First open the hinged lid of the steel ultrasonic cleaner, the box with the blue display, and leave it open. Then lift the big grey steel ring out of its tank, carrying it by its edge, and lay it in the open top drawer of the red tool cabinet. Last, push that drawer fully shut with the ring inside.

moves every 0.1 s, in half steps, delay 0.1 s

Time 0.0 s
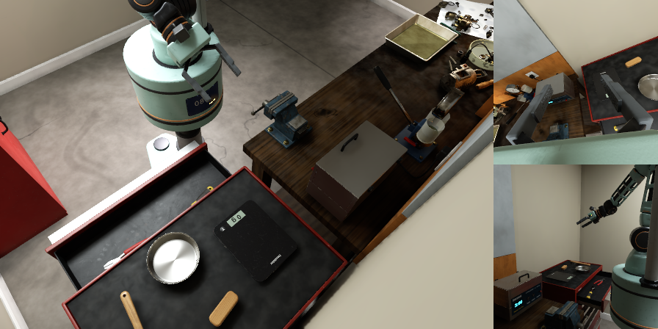C557 R495629382567551446428526435080e433541487

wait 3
R500498500498498501500
R500498500497496502500
R500498500492494503500
R498496501491492504500
R498496501489492506500
R498494501488490507500
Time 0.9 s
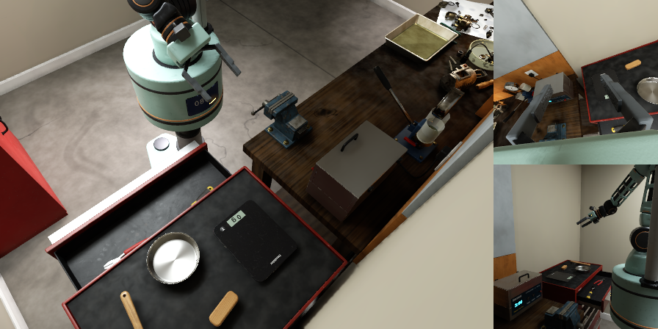C557 R496628382568550447430523432080e434541486

R500494500483488508500
R500494500482486509500
R500494500480484510500
R498492501477482510500
R498490501474480512500
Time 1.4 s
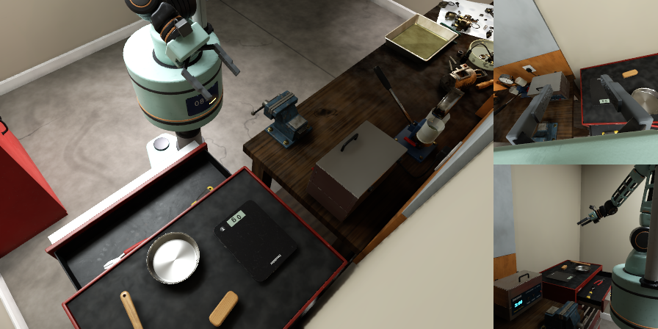C557 R495627382570548447435511425080e434541486

R498490501471478512500
R498490501468478514500
R498488501466478515500e493500498
R498488501465476516500e492502499
R498486501462476516500e493502498
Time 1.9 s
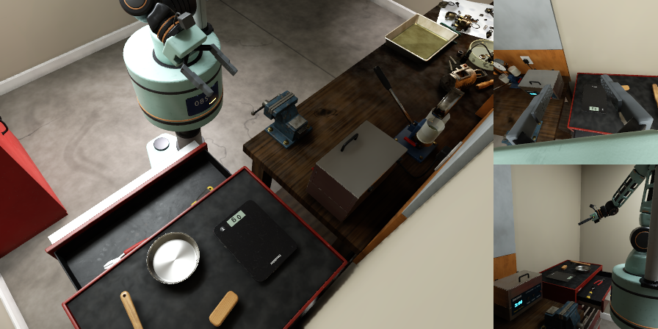C557 R495626382573544448446491416080e434541486

R497484500460474517500e498500497
R497484500456474518500e498500497
R497482500453474518500
R496482501450474520500
R496480501447474520500
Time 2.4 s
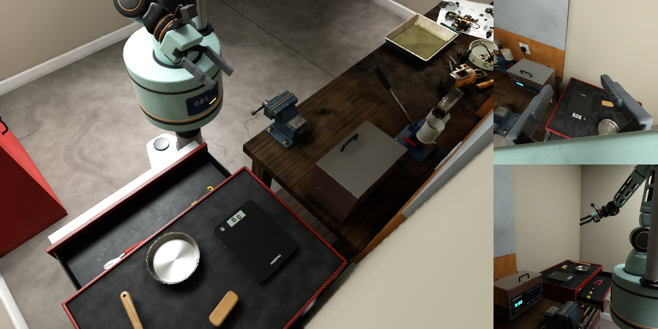C557 R495623382577539449463462415080e433542485

R494478502446474521500
R493478500443474520500
R490478500441474522500e496500495
R492476499438476521500
R493474500437476522500
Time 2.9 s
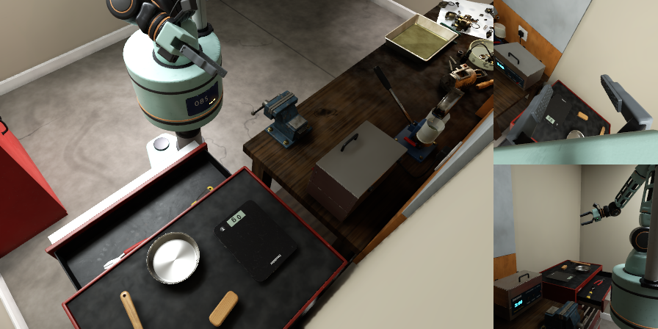C557 R494619382581531450484430431080e433542485

R490474500432478523500
R488472501431478524500
R488472501428480524500e498500497
R486472501426480525500e496500495
R483472500425482524500e496500495
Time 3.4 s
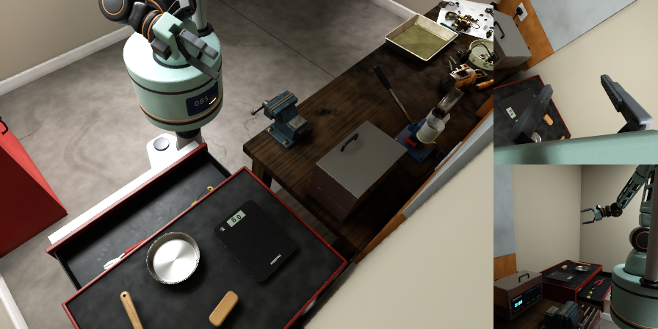C557 R492614382584521450504406467080e433542485

R476474501424484525500e500500493
R461482502425490524500e507500490
R438494504426496525500e514498485
R418504507428500524500e522496479
R404508512428506524500e528496474
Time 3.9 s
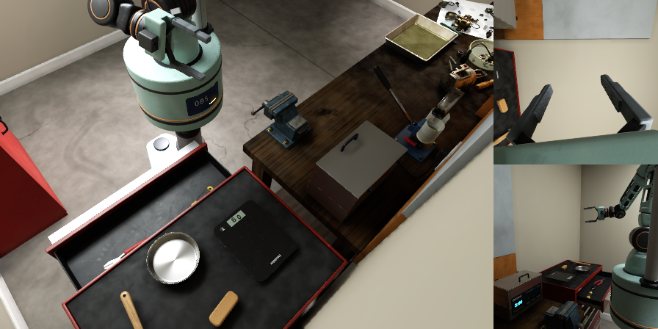C557 R485610382585510449521403515080e433542483

R398506517428508524500e531496472
R393502518428514527500e540496470
R397506502440522527500e560496457
R410516473467530522500e584498439
R439536446498532517500e602502423
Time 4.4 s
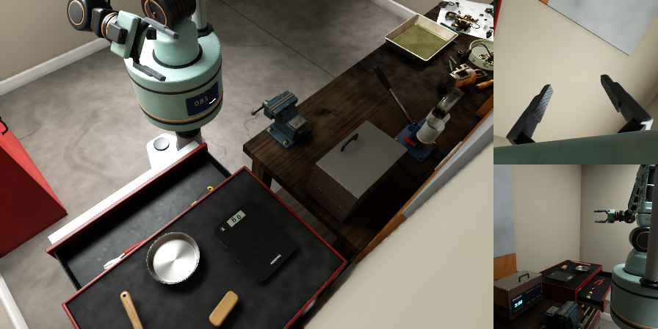C557 R466612384580500440538423552080e439541478

R501576432537520512500e609508418
R571616442568502514500e599512426
R627646462588490514500e586516441
R650658487596486518500e573516458
R652660506594490525500e568516467
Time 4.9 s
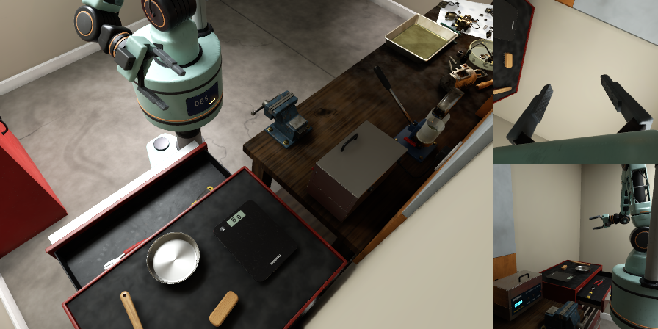C557 R472629374575525440549417526080e458542464

R643656520588494531500e564516472
R633648528579500536500e565516476
R622638533569506538500e564518479
R612628536557510540500e564520482
R605616536547514540500e564520485
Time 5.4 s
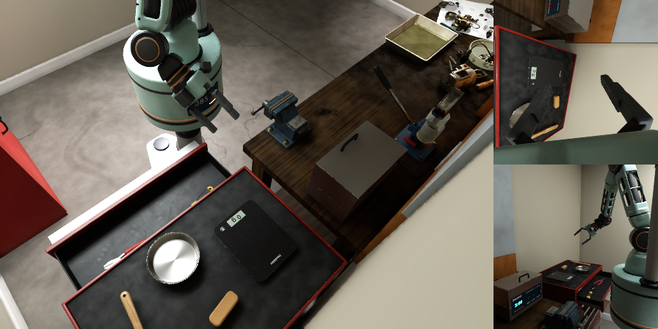C557 R498658377567566467565426483080e471546458

R600606537537516540500e562522486
R598596537529518538500e562522489
R598588537519520536500e560522493
R596578535513520530500e558524494
R596568535506520525500e556524495
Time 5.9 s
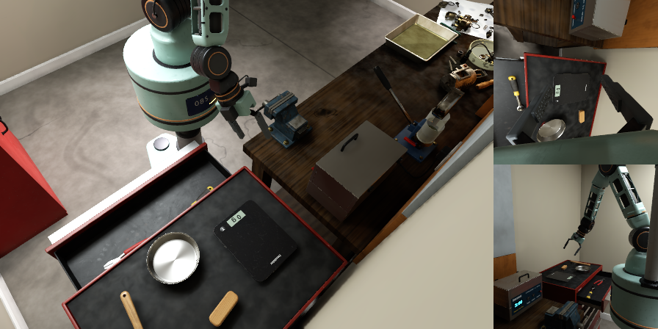C557 R517677384544587478577450461080e482550455

R598558537501520522500e553524498
R599552538498520517500e552524499
R602544539493520510500e548522501
R601538542490518507500e547524502
R602530543488518501500e542522503
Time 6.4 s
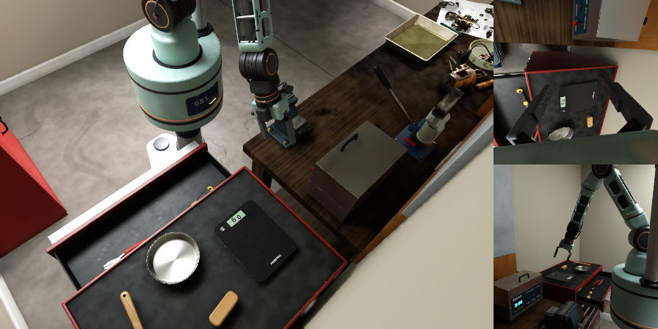C557 R536688391530592473577460450080e493554455

R602526546489516498500
R602520549490516493500
R597516550490514490500e534520502
R594510552490512487500e526516498
R588506551491510484500e524516499
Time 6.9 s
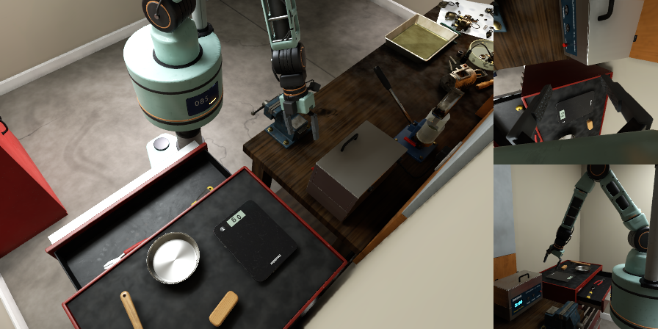C557 R554693400528589464571455446080e501559456

R585504554491510484500e524516502
R580502553492510483500e522516503
R573500550495508484500
R566498548495508484500
R559496546496506485500
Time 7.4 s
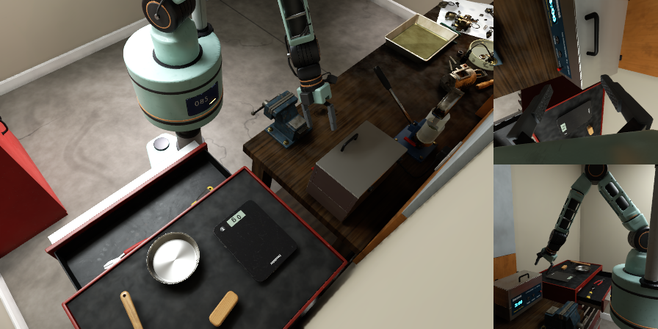C557 R570694409534584458563446444080e506562457

R551496542498506487500
R545496536499504488500
R536496531499504488500
R529498526500502490500
R523498520500502493500
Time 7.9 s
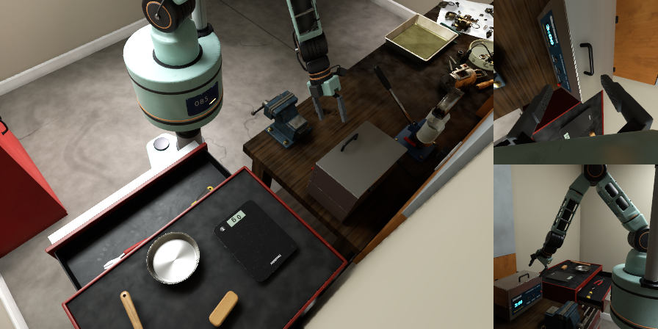C557 R579694416540580455556440442080e509564458

R515498514501502494500
hold
hold
hold
hold
R507514492500498500460
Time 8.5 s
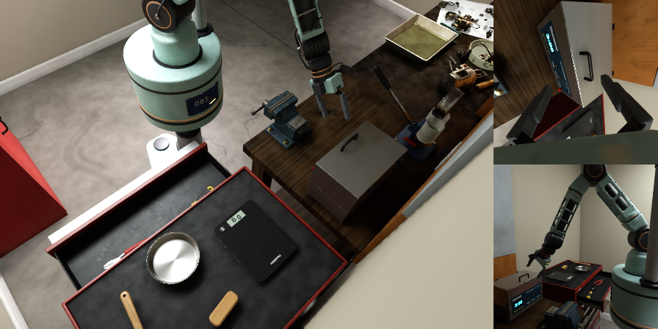C557 R581693419542579455553439442080e510564458

R515530484499498498460
R522546473499498498460
R528558467
R531560464500500500466
R531562464
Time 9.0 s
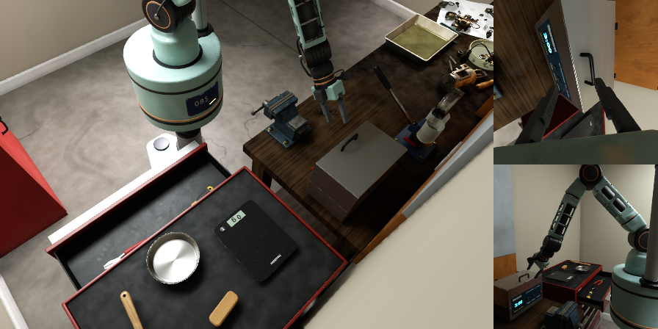C557 R584699415542579455554438442043e514569453

R532560466
R529556468
R526548471
R521538474
R519510478
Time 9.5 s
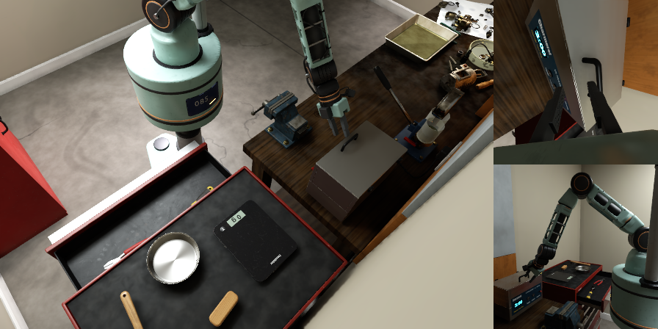C557 R590710409542579455554438442035e521579447

R518478481
R522446479
R525422474
R534410462
R541408454
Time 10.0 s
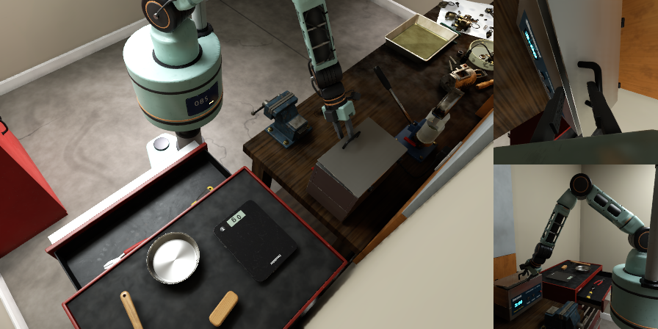C557 R593707405542579455554439442034e522579449

R544416452e508480564
R548424454
R550434453
R550442450
R546446448
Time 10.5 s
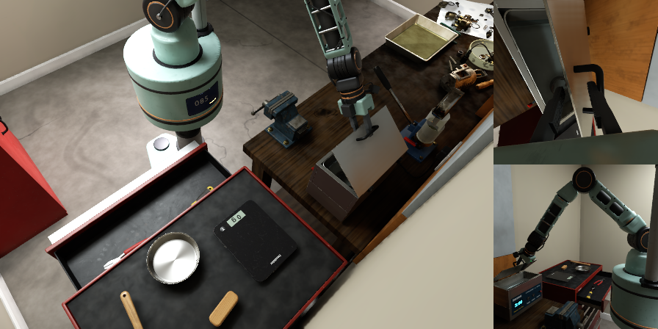C557 R601692397542579455554438442034e521575456

R544448449
R542446453499500498500
R542444453495500496500
R542446453492500493500
R545450454491498492500
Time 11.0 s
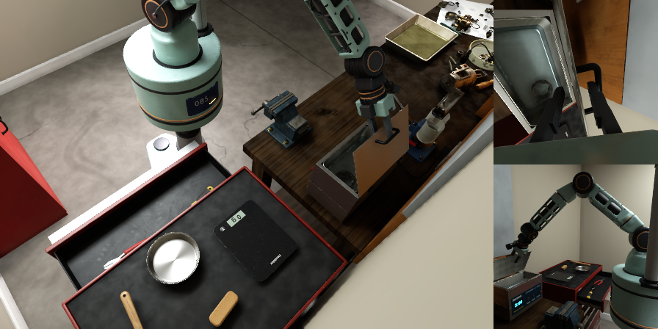C557 R610683388542578454553438442034e516576443

R547458450491498492500
R549468448491500492500
R548478447491500492500
R544486452491500492500
R539492458492500493500
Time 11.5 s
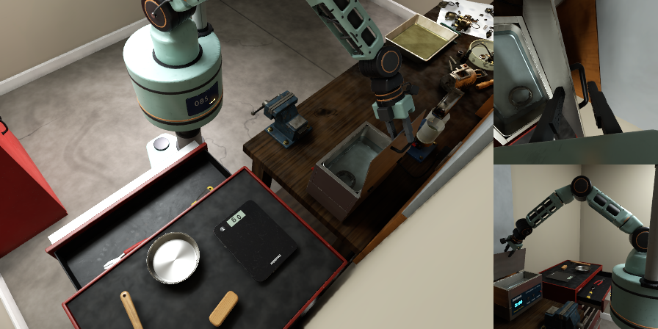C557 R619675378546574450550432446035e517580438

R534496462492500493500e524532495
R525494474e518522501
R507484492e506498511
R487472520502500499500
R464468552508500501500
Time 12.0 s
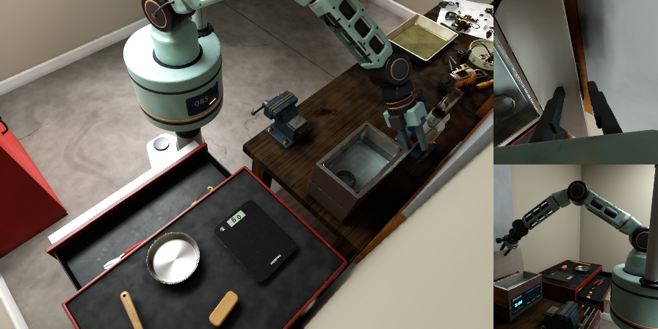C557 R625674372549570448548428449035e520585437

R448476581520498503500
R441496602529498506500
R442510606533498508500
R452516593532498509500
R464514572525498506500
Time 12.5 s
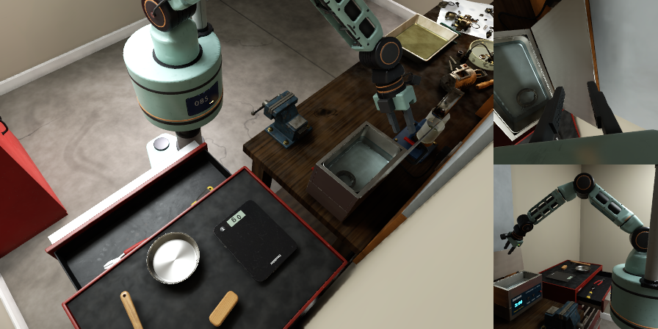C557 R617671385548576456549435441035e512575439

R479508546
R487506522510500503500
hold
hold
hold
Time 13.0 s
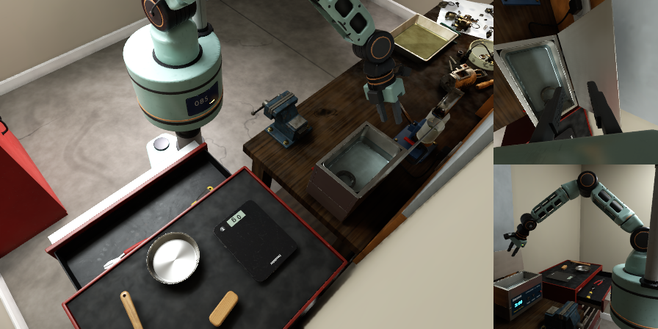C557 R612673394546582465551444435035e507573436

hold
R500504500503506498500
R498508497505514496500
R495518494508526494500
R491524492511536492500
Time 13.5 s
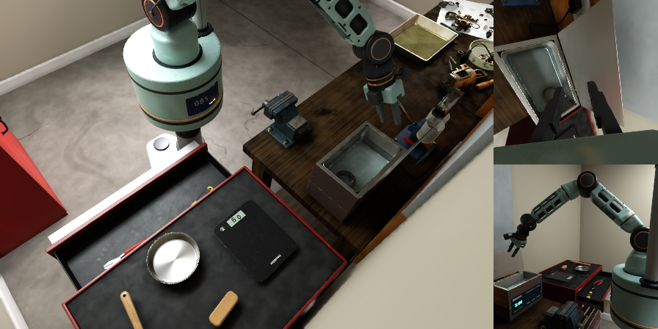C557 R612674394545582465548445432035e508573436

R489530488512546489500
R489532488513550488500
R488532487515552486500e535510536
R488532487516552488497
R486532488516552488500
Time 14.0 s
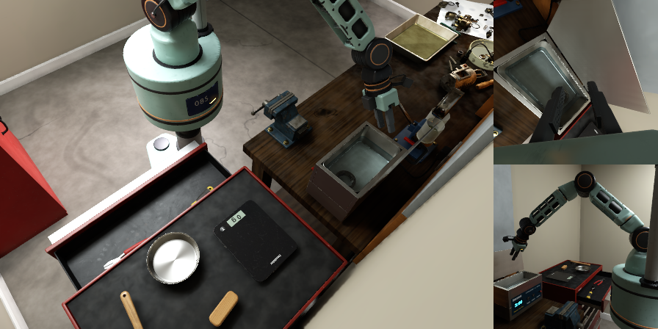C557 R610680392540582460522449417035e513574441

R486532488516552488500
R487534490516552488500
R487536490516552488500
R487536490516552488500
R487534490515552486500
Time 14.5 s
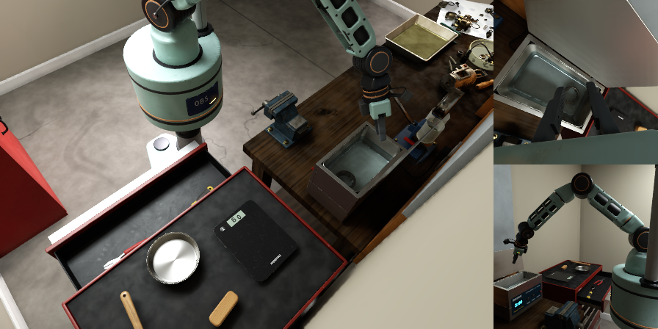C557 R608686389532584457489458410032e518578445

R486534491516554488500
R486534491516554488500
R486534491516552488500
R486536491514552489497e526526508
R487534492513552488500e521526502
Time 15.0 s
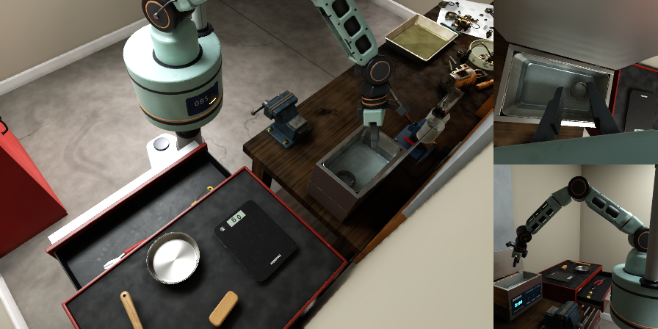C557 R605693388524587456455469416032e523582446

R487534492514552489500e516528491
R487536492516552488500e512528483
R487536490516552488500e506528475
R487536492516552488500e502528466
R488536494515552486500e501528464
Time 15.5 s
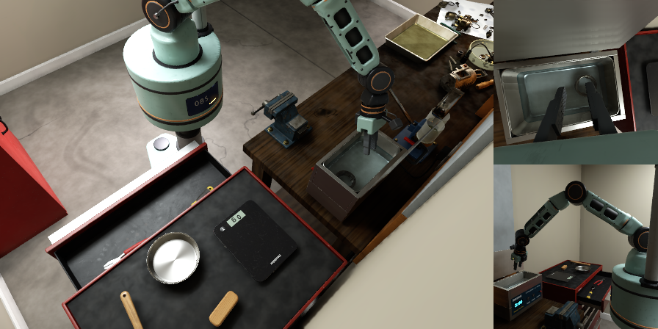C557 R603700386516589458428481434029e526587444

R487534492515552486500e499528466
R487534492515552486500e500530463
R490534493516552488500
R488542494516550488500e501536462
R493564490514542489500e507550462
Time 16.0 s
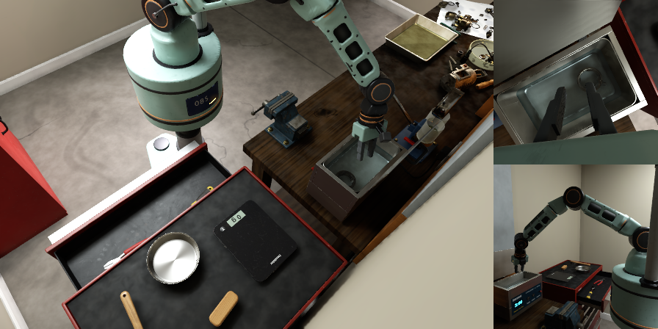C557 R601706385509592463408494461029e526593438

R493586488511534492500e514564465
R496592488
R498582491
R501554494
hold
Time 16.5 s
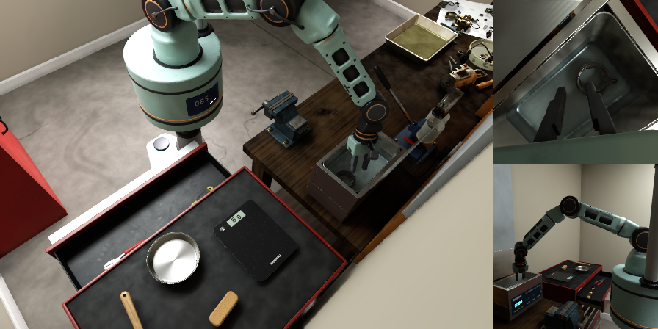C557 R600721383507594467403499478029e528603432

hold
R500504500
hold
hold
R500514497
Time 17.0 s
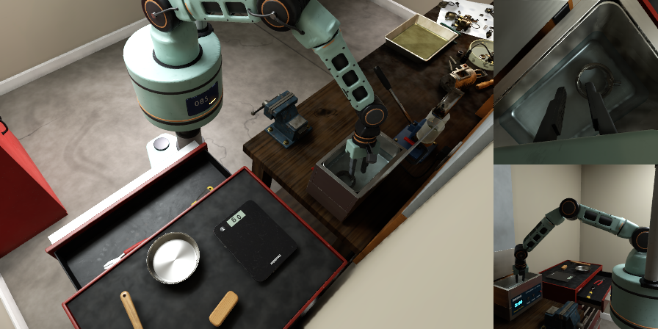C557 R600724382507594467402500478029e529606431

R501528494
R501542492
R500548490
R500546493
R500544493
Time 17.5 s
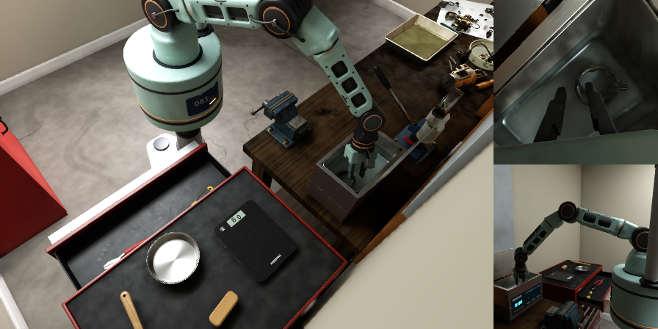C557 R600730381507594467402500478029e530610430

R501540494
R500538497
R500526497
hold
hold
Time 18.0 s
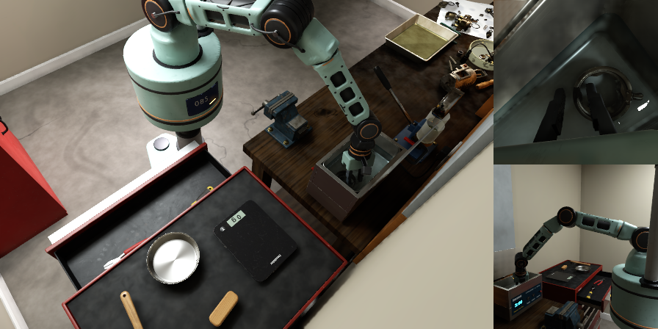C557 R600737380507594467402500478029e532617429

R500500500500500500471
hold
hold
hold
hold
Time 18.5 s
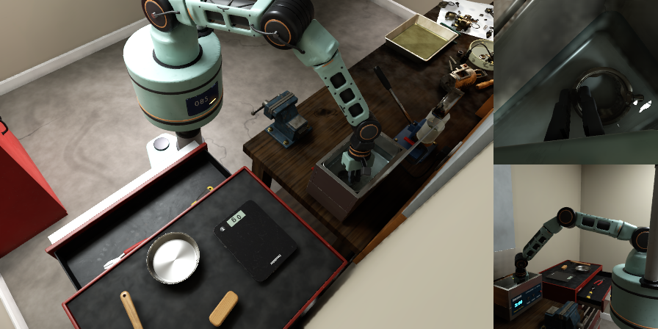C557 R600737380507594467402500478010e532617429

hold
hold
hold
hold
hold
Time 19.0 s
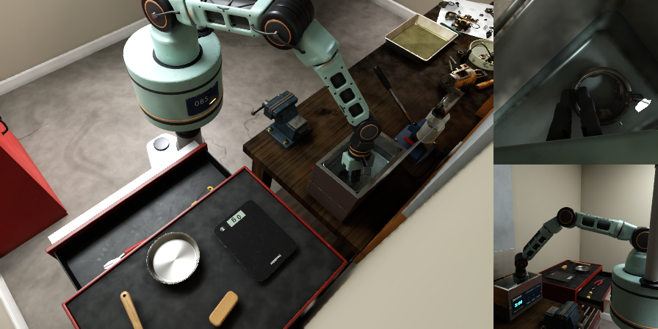C557 R600737380507594467402499478010e532617429

hold
R500496500
hold
hold
R500482503
